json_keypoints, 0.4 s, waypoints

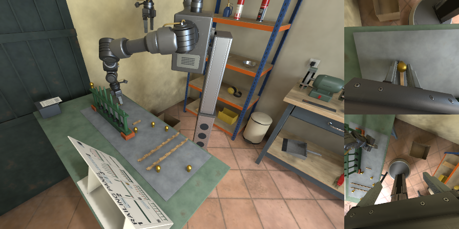R 361 -139 506, 0 0 -100, 0 -100 0, 110. L 527 77 34, -11 -10 -99, -68 73 0, 24. Base. Camera -37 1026 710, 14 -79 -60, -98 -21 6
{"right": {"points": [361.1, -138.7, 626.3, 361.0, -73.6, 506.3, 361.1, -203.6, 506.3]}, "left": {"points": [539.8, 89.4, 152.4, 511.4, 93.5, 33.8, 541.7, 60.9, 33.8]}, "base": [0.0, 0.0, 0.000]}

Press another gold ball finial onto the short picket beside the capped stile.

{"right": {"points": [361.0, -138.6, 626.3, 360.9, -73.6, 506.4, 360.9, -203.6, 506.3]}, "left": {"points": [539.9, 90.0, 168.3, 519.7, 85.4, 49.6, 534.0, 70.0, 49.7]}, "base": [0.1, 0.0, 0.000]}
